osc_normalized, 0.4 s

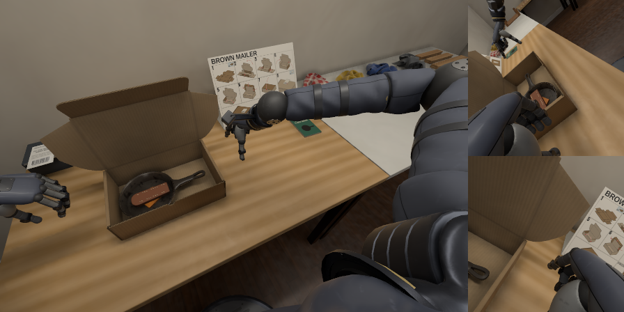R 532 -235 928, 0 17 -98, 100 -1 0, 70, tips 15 -12 123, 15 101 125, 6 44 75, -10 40 66, -21 39 59. L 497 262 943, 0 0 -100, 5 100 0, 33, tips 14 -23 124, 20 -71 125, 4 -71 125, -13 -72 122, -28 -74 109. Base. Head -26 48. Camera 121 -34 1380, 60 -29 -74, -44 -90 0

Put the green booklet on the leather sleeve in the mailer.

[0.071, -0.650, -0.013, 0.055, -0.015, -0.551, -0.45, 0.000, 0.000, 0.000, 0.000, 0.000, 0.000, 0.000, 0.000, 0.000, 0.000, 0.000, 0.000, 0.000, 0.000, 0.000, 0.000, -0.002, 0.001, 0.000, 0.000, 0.000, 0.30, 0.000, 0.000, 0.000, 0.000, 0.000, 0.000, 0.000, 0.000, 0.000, 0.000, 0.000, 0.000, 0.000, 0.000, 0.000, 0.000, 0.000, 0.000, 0.000, 0.000]
